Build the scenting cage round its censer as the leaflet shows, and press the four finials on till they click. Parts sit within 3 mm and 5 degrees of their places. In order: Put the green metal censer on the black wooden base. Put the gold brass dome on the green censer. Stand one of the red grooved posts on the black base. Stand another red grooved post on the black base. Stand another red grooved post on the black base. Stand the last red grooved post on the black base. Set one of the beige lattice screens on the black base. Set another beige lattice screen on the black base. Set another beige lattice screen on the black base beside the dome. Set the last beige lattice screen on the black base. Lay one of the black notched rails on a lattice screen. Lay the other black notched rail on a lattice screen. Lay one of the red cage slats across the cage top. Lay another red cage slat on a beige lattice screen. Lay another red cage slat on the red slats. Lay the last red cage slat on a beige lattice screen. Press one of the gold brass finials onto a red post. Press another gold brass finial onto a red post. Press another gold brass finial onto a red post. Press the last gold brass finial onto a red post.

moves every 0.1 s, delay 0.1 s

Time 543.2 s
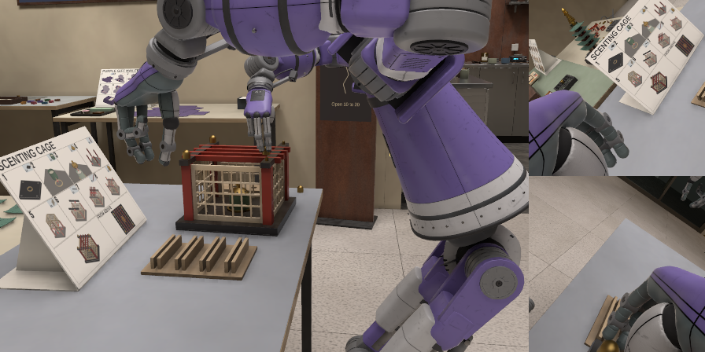C515 R498568567508600495482496402012t515531625i524559625m506558625r490543556e553514640 L457544436500600500582500443024t515473625i524434625m506434625r490460566e544497392

R499501501
hold
hold
hold
R500501500
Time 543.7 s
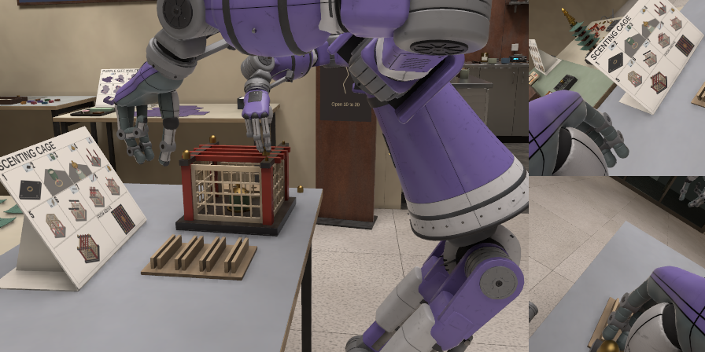C515 R498569568509599494482496402012t515531625i524559625m506558625r490543556e552514640 L457544437500600500582500443024t515473625i524434625m506434625r490460566e544497392

R501502500
R501504500m500497499
R500505500
R500505500
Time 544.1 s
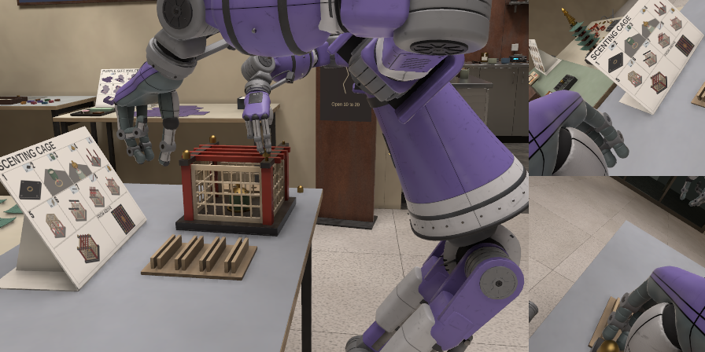C515 R498570568509599494482496402012t515531625i524559625m506558625r490543556e552515640 L457544437500600500582500443024t515473625i524434625m506434625r490460566e544497392

R500505500
R500506500
R500506500
hold
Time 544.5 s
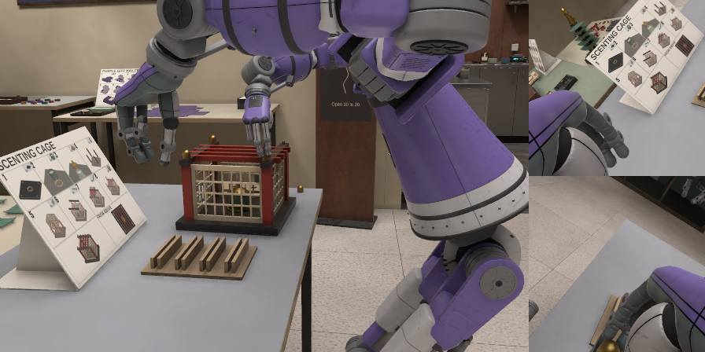C515 R498572568509599494482496402012t515531625i524559625m506558626r490543556e552515640 L457544437500600500582500443024t515473625i524434625m506434625r490460566e544497392

hold
Rt500510497i499495498m500496498
Rt501511497i499494498m500495498
Rt501514496i498493498m500494498
R500502500t502522492i498489496m500490496
R500504500t502524491i498488495m499489495
R500506500t502525491i498487495m499488495
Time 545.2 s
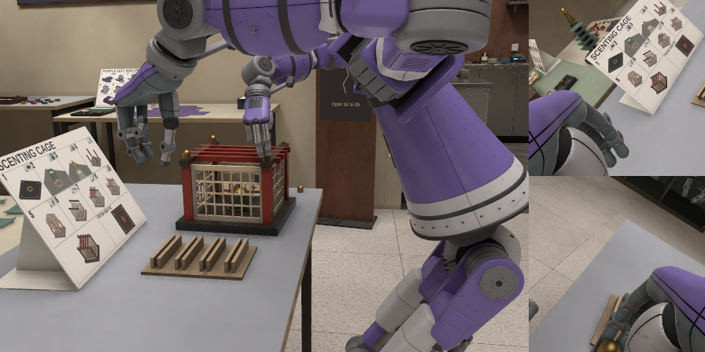C515 R498572568509599494482496402011t515532624i524558625m506558625r490543556e552515640 L457544436500600500582500443024t515473625i524434625m506434625r490460566e544497392

R500508500
R500509500m500490495
R500511500
Rt502525490i497488496m500489494
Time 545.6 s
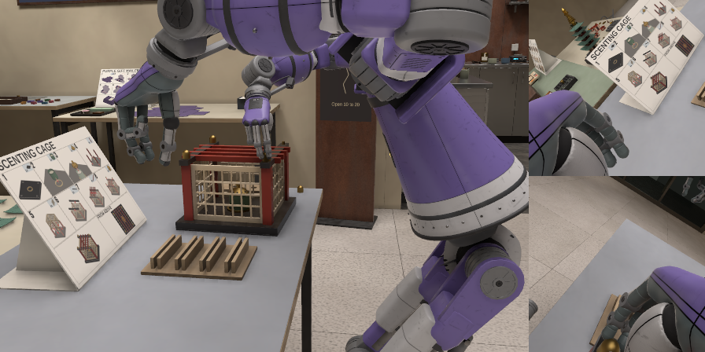C515 R498573567509599494482496402010t516532624i525558625m506556625r490543556e551516640 L457544436500600500582500443024t515473625i524434625m506434625r490460566e544497392

hold
R501507501
R501504501
R501501500
R501499500
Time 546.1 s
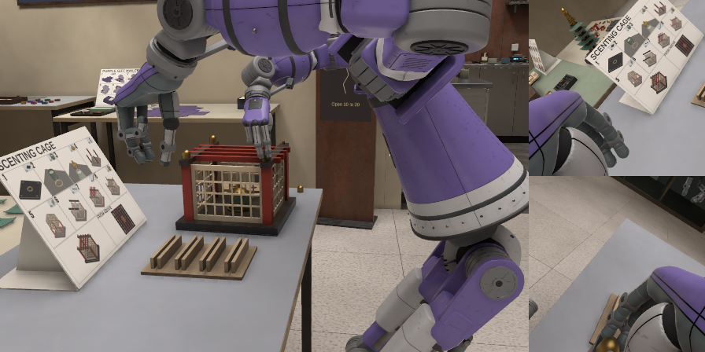C515 R498573568509599494482496402010t516533624i526559625m507557625r490543556e552516640 L457544437500600500582500443024t515473625i524434625m506434625r490460566e544497392

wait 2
Rt500517494i497491497m499491496r500500499
hold
R500499500
R500498500
R500496500
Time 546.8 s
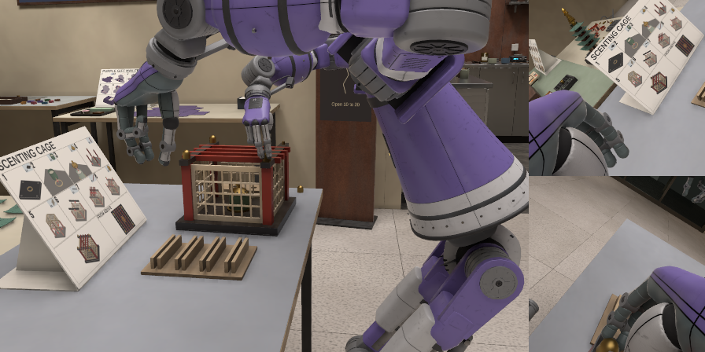C515 R498572568509599494482496402011t516533624i525559626m507557625r490543555e552516640 L457544437500600500582500443024t515473625i524434625m506434625r490460566e544497392

hold
Rt501520493i497489496m499490495
Rt502522492i497488496m499489495
Rt502525491i497487495m499488494
hold
R500501499
R500503499t501519494i497491497m499491496
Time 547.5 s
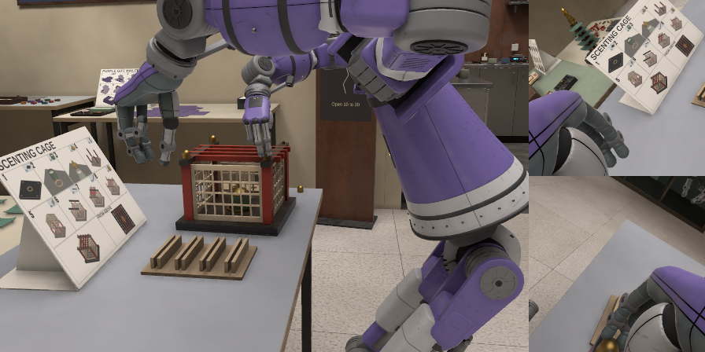C515 R498572568509599494482496402010t516533624i525559625m507557625r490543555e552516640 L457544437500600500582500443024t515473625i524434625m506434625r490460566e544497392

Rt500506498i499497499m499497498
R500500500t500499500i500501500m500501500
Rt500499500i500501500
R500498500t500499500i500502500m501502500
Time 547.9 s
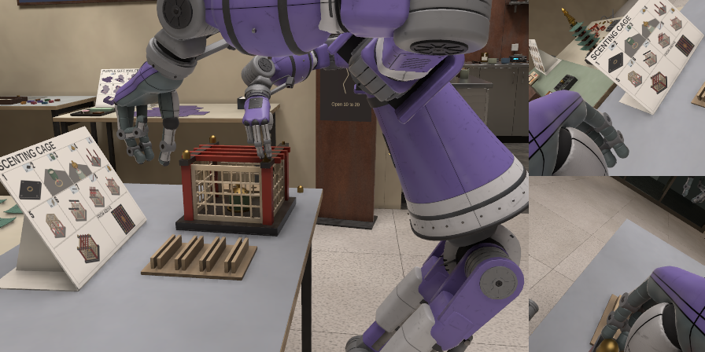C515 R498572567509599494482496402013t516531624i525560626m507558625r490543555e552516640 L457544437500600500582500443024t515473625i524434625m506434625r490460566e544497392

R501488500501500502500t500498500i500502500m500502500
R501476501502500504500t500495500i500506500m500507500r500499502
R503469506503500505500t500492500i499509500m500511500r500499505
R505467513504500505500t499495500m500509500r500499505
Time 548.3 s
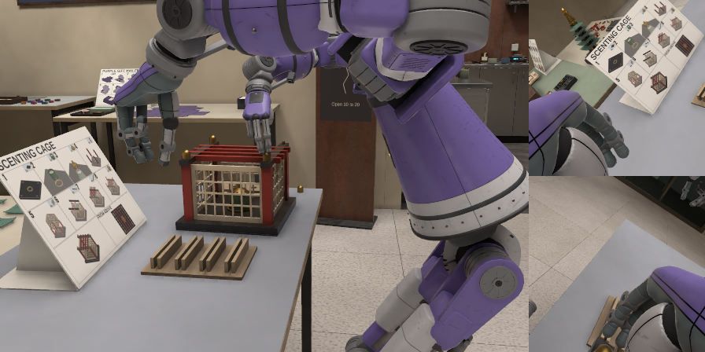C515 R498566568506600496482497402022t516527625i525565626m507564626r490543556e555514641 L457544437500600500582500443024t515473625i524434625m506434625r490460566e544497392

R509475527503500504500m499505500r500499505
R511484541502500503500m499501500r500499505
R514493552r500499505
R515498554r500499503
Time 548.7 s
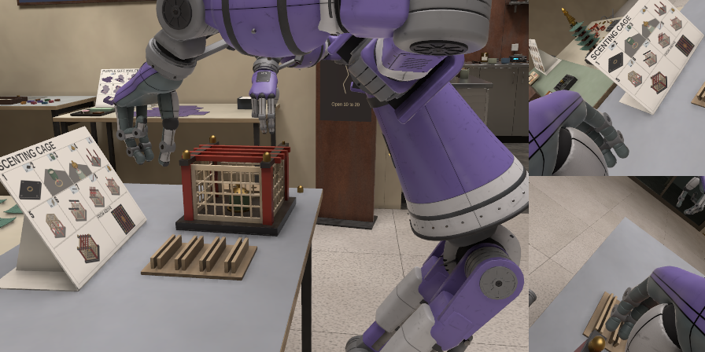C515 R502557581500600500482500402032t515523625i524570626m506571626r490541564e569515641 L457544436500600500582500443024t515473625i524434625m506434625r490460566e544497392

R515500556
R515501557e531509496 Le500500500
R516501557
R516501557
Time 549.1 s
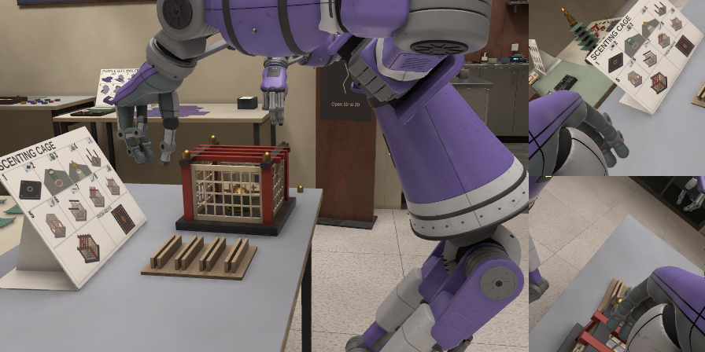C515 R509557603499600500482500402032t515523625i524570626m506570626r490540566e583518639 L457544436500600500582500443024t515473625i524434625m506434625r490460566e544497392

R516501557
R515501558
R515501556
R515502557
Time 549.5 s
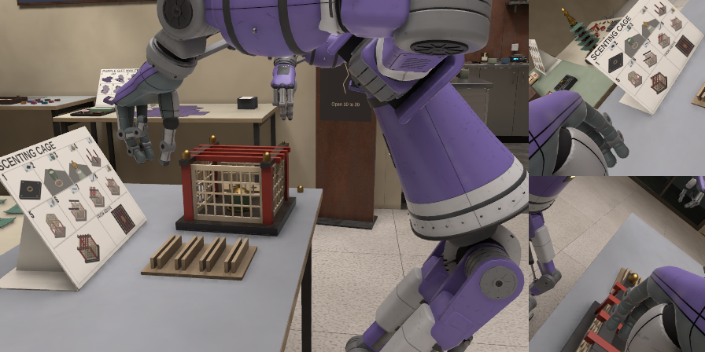C515 R517556629499600499482499402032t515523625i524570626m506570626r490540566e588518638 L457544436500600500582500443024t515473625i524434625m506434625r490460566e544497392

R515509557e498501501
R514517553e493502502
R512529546
R510540538
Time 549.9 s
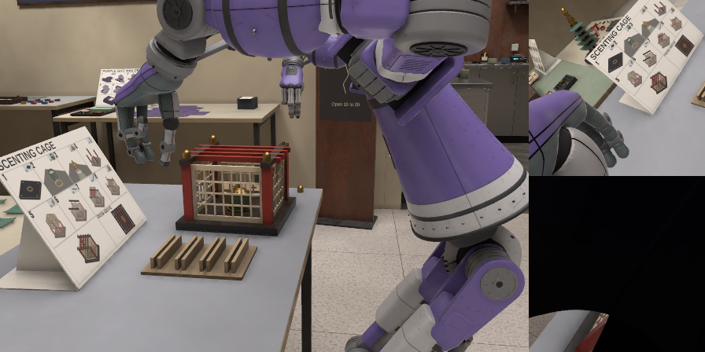C515 R523561648499600499482499402032t515523625i524570626m506570626r490540566e586519638 L457544437500600500582500443024t515473625i524434625m506434625r490460566e544498392

R507550526
R504556515
R502559507
R500558503
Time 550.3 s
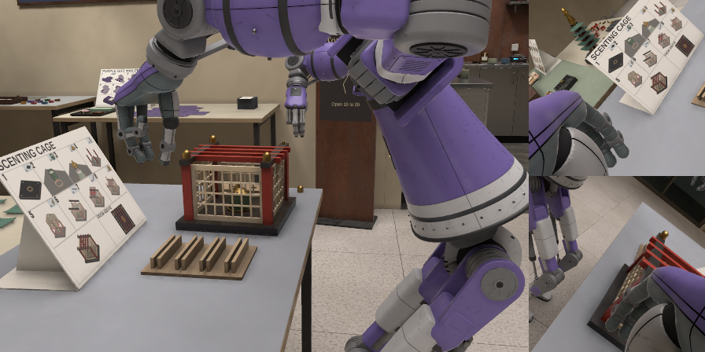C515 R526584657500600499482499402032t515523625i524570626m506570626r490540566e581519639 L457544437500600500582500443024t515473625i524434625m506434625r490460566e544498392

R500557501
R500553500
R501543500e477503502
R500530500
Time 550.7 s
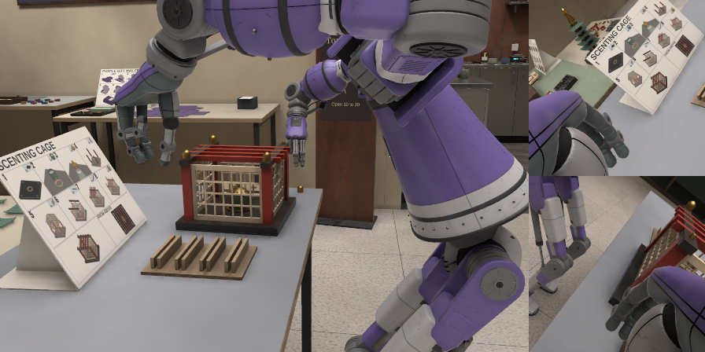C515 R526604657501600500482500402032t515523625i524570626m506570626r490540566e572521641 L457544437500600500582500443024t515473625i524434625m506434625r490460566e544498392

R500515500
hold
hold
hold
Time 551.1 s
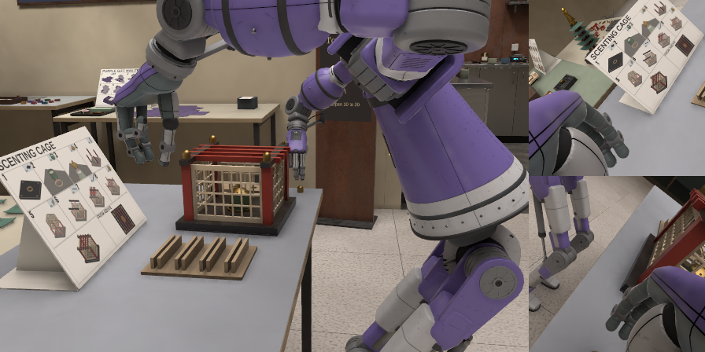C515 R526610657500600500482500402032t515523625i524570626m506570626r490540566e569521641 L457544437500600500582500443024t515473625i524434625m506434625r490460566e544497392

R500509500
R499519500
R499523500
R500521500t500504500i499496500m500497500
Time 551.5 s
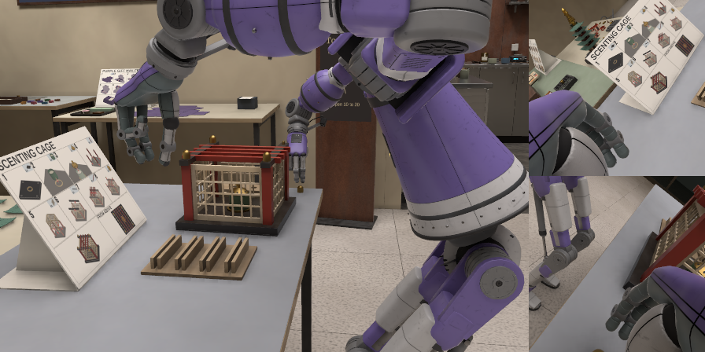C515 R526614657500600500482500402032t515523625i524570626m506570626r490540566e565523641 L457544436500600500582500443024t515473625i524434625m506434625r490460566e544497392

R500514500t500506500i499494500m500494500
R500507500i500494500
Rt500505500i500494500m500494500
Rt500505500i500494500m500494500
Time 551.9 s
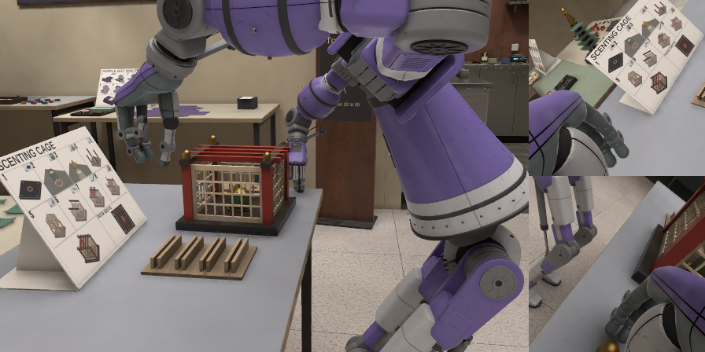C515 R526619657500600500482500402021t515529625i524564626m506565626r490540566e563525641 L457544437500600500582500443024t515473625i524434625m506434625r490460566e544497392

Rt500505500i500493500m500494500
Rt500503500i500493500m500494500
Rt500504499i500497499m500498499
Rt501509497i499497498m500497498r500500499
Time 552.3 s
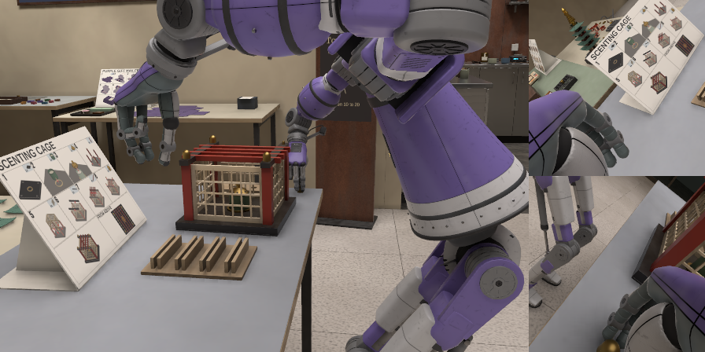C515 R526619657500600500482500402013t515530625i524559627m506559626r490540566e563525641 L457544436500600500582500443024t515473625i524434625m506434625r490460566e544497392

Rt501514495i499496497m500496497r500500497
Rt501513496i499495498
R500499500i498493498m500494498r500500497
R500491500r500500497
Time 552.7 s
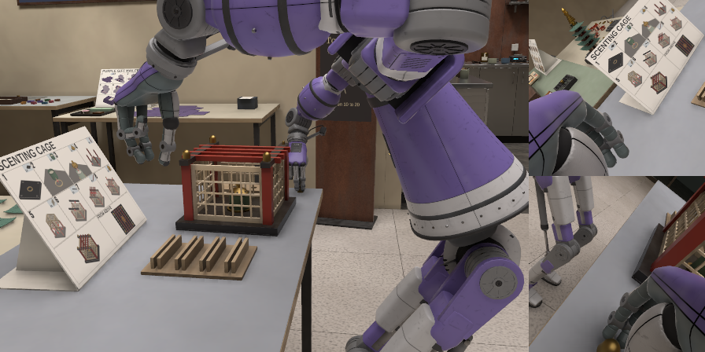C515 R526619657500600500482500402012t515533624i524560626m507560625r490540562e563525641 L457544437500600500582500443024t515473625i524434625m506434625r490460566e544497392

R500480500
R500466500m499494497r500500497
R500457500
R500452500r500501497
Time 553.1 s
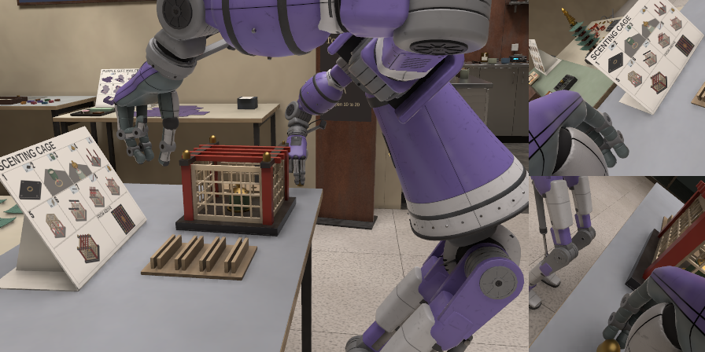C515 R526607658500600501482500402012t515532624i523559626m506559625r490540559e571520641 L457544437500600500582500443024t515473625i524434625m506434625r490460566e544497392

R500451500
R499450498499501500500
R498452495499502500500m500495498r500501499
R496453489499504500500
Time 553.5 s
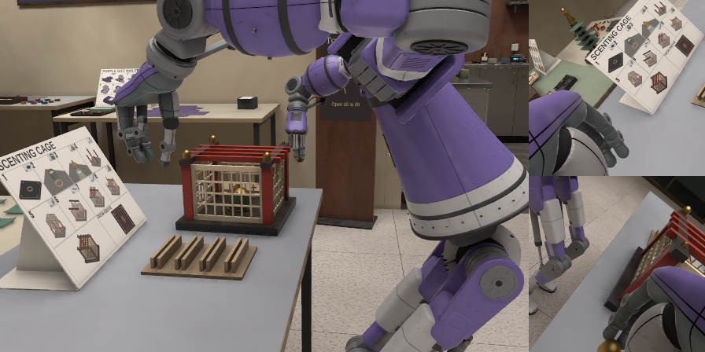C515 R526589657500600500481500402012t515532624i523559626m506559625r490541557e581517639 L457544437500600500582500443024t515473625i524434625m506434625r490460566e544497392

R494454482499507500500
R490460472500511500500
R487466464500514500500
R485473457499516500500e522500493
